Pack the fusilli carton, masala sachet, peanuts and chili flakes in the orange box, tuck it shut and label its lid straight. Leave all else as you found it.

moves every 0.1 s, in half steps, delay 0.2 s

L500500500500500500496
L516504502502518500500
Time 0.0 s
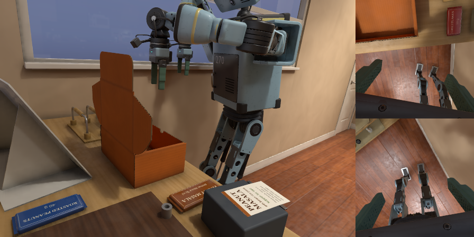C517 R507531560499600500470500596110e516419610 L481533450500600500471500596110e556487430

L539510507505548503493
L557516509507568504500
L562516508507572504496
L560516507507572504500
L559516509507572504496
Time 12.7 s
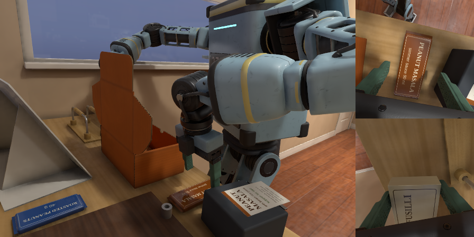C517 R423571500493599509420500440078e467483551 L516574369517598512558500419084e567501316

hold
R511486478502526500500 L496530499492492510500
R525474454502552500500e489482469 L492558498485486519500
R531468445502560500500e487478464 L494560499488490516500
R531468445500560500500e491480465 L498544500496496507467
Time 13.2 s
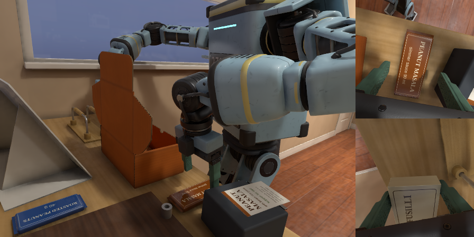C517 R424568499494599510416500446078e467482551 L516577369514599510560500420084e567502316

R528468447500562502500e493482466 L500524500
R530468447500562500500e493484466 L500508500
R532472448500562498500e491486465
R528468447502560500500e493484466 L500500500
R529470445502560500500e494484464
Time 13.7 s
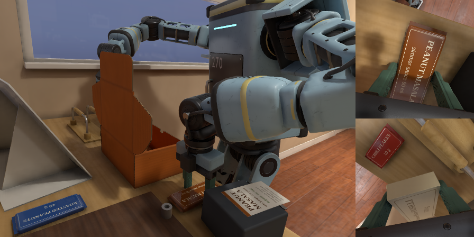C517 R432560484500599512400500501076e465477541 L515586369507600506564500423059e566506317

R531470445500562500500e496482464
R531474445500562500500e498484465
R531478445500560500500e498486465 L500496500
R531484443500562500500e498490463 L500470500
R531490443500562500500e498492463 L500442500
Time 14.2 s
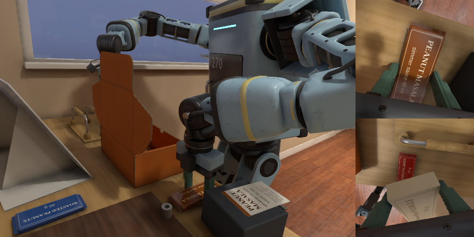C517 R440552470506599510417500555076e463472532 L515586369507600506564500423056e566506317

R530490441500562500500e500490461 L500428500
R531498443500560498500e499494459 L502434500
R532500441500560500500 L500460500
R532504441500562500500 L500486500
R532508440500562500500
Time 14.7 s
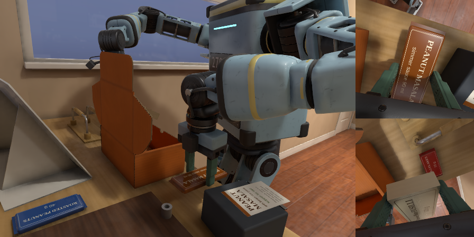C517 R448550456511599505455500589076e463470521 L515574369506600506564501423056e569500316

R532510441500560498500e504498454
R530512441500562500500e507494452
R528514441500562502500e509494453
R529520445502562500500e509500453
R528524449502560500500e509502453
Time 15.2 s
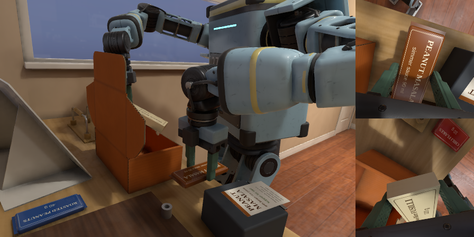C517 R457552438512599498517500599075e464469510 L515571369506600506564500423056e569500315

R525532454500554500500e508506455
R519542459500546502500
R513556470500528502500
R510574482
R507592495
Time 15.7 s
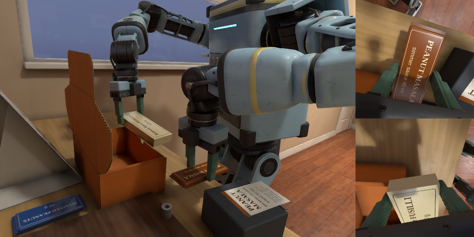C517 R464559425509599492563500577075e466470498 L515571369506600506564500423056e569500315

R508622500e500578465
R505620503e502578466
R491498494500500500500 L495500497
hold
hold
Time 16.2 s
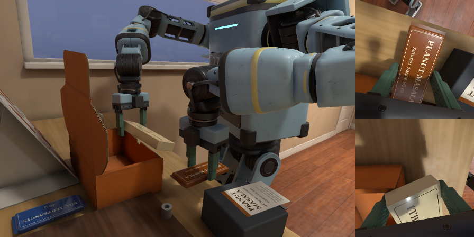C517 R465567422506599488567504574076e466475495 L516571369506600506564500423056e569500316

hold
hold
R498464502500500502510 L498474500500470500500
R496434501500500502503 L498456498500440500500
R498424500e510452512 L501458496500430500500
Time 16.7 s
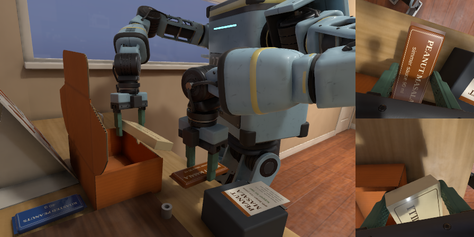C517 R464567421506599488568505574076e466475495 L515571369506600506564501423056e569500315

R502438500 L503476495500430500500
R497438493 L500482490500430500500
R492446488 L503488488500430498500
R483452476498502498500 L503488488500430498500
R478458462497506495500 L503490486500430500500
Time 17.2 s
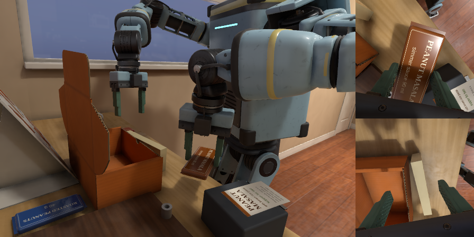C517 R464549421505599487568506574079e468465498 L515562367501600509597501474056e575496315

R471472448495508495500 L503492486500430500500
R461480436493510494500 L503494484500428498500
R456486429493510494500 L503494484500428498500
R458486431493510494500 L501492486500436500500
R475492457 L502494492500460500500
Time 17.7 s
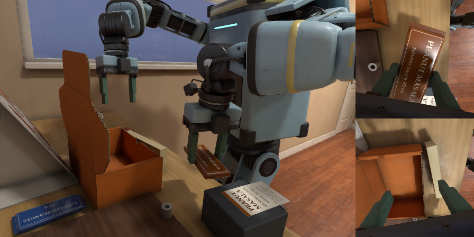C517 R457539409508598483572506569079e469467491 L516560363496600508592500539056e581493315

hold
hold
L500500502498500500500
hold
L500500500500500500500
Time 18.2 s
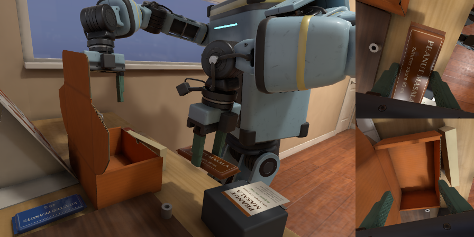C517 R451537400510597480575506566079e472472482 L517559361494600507575500566056e584491315

hold
R500500500
R500502500 L500502500
R500506500 L500504500
R500510500e500498498 L500506500
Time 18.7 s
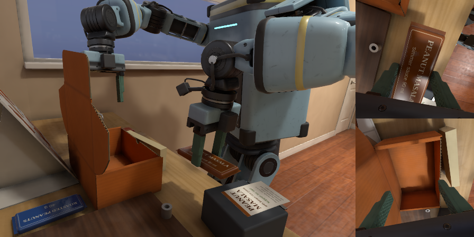C517 R451537400510597480575506566079e472472482 L517559362494600506575501566056e583492315

R500508500
hold
hold
hold
hold
R534526520499496496485
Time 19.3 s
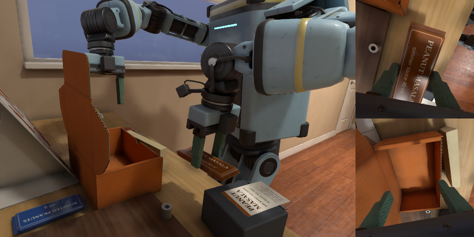C517 R451539400510597480575506566079e472472482 L517559362494600506575501566056e583492315

R571550540498494491470
R585558552496492489500e477500558
R583556549496490489481
R573558541498492491500
R559566532498494491500
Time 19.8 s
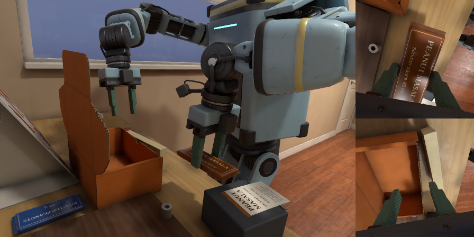C517 R465548408516596479572503570042e468472491 L517559362494600506575501566056e583492315

R533568520499496496500
R514572509e498536491 L500500500
R503568503e501536486
R502556502e500532490
R510532510
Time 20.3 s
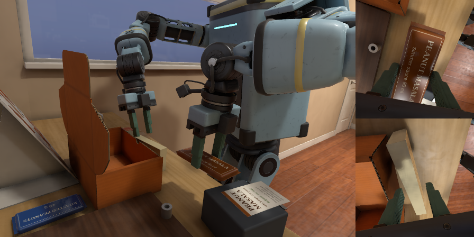C517 R476567414522595479569501572039e466479495 L517560362494600506575501566056e583492315

R522512521
R526502528
R526502528500500500503
R516506518
R507514508500500500512
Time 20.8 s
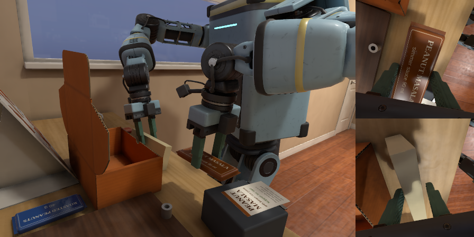C517 R480573419521595479569501572040e465482496 L517560362494600506575501566056e583492315

R500520500
R498524498500500500518
R498528500
R500532500500500500522
R503530503
